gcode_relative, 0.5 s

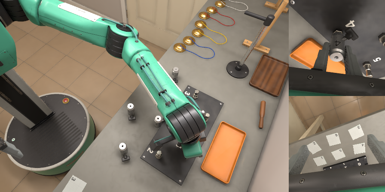R 551 -76 240, 0 0 -100, 0 100 0, 110. L 819 339 66, 16 20 -97, -79 62 0, 27. Camera 845 105 694, -36 36 -86, 72 70 -1

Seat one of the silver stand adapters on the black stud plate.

T2 G91 G1 X-0.1 Y-0.1 Z-6.3 A0.2 B0.3 C0.0 S37.1
